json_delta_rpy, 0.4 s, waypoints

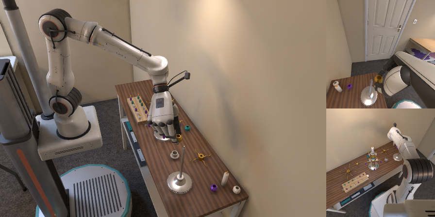R 476 -369 306, 33 -22 -92, -56 -83 0, 13, tips 22 43 176, 21 92 178, 9 63 89, -14 60 80, -31 59 72. Base. Camera 170 -952 945, 30 74 -60, 93 -36 3

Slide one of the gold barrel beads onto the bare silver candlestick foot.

{"arm": {"position": {"x": -5.1, "y": -1.5, "z": -1.5}, "rotation": {"roll": 0.0, "pitch": -0.1, "yaw": -0.5}, "grip": 0.00, "thumb": {"thumb_x": 1.0, "thumb_y": 13.7, "thumb_z": -3.1}, "index": {"index_x": 2.0, "index_y": -13.8, "index_z": -3.8}, "middle": {"middle_x": 0.0, "middle_y": 0.2, "middle_z": 0.2}, "ring": {"ring_x": -0.2, "ring_y": 0.4, "ring_z": -0.1}, "little": {"little_x": 0.6, "little_y": 0.0, "little_z": -0.2}}, "base": {"forward": -0.1, "left": 0.0, "turn_left": 0.0}}
